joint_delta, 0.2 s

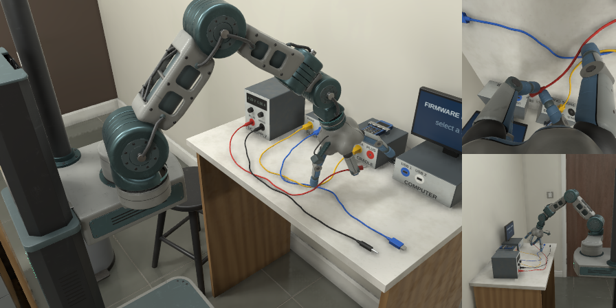R joints 102 -89 35 99 1 22 -72, 529 -291 83, 40 -12 -91, 51 85 12, 4, tips 0 -10 155, 105 0 152, 0 13 157, -97 0 156. Torso joints 584. Base. Camera -217 -859 701, 47 71 -53, 81 -58 -5

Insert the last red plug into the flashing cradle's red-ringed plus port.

R470541515461443543437496t500532474i494500503m500451451r500500500 B500500500
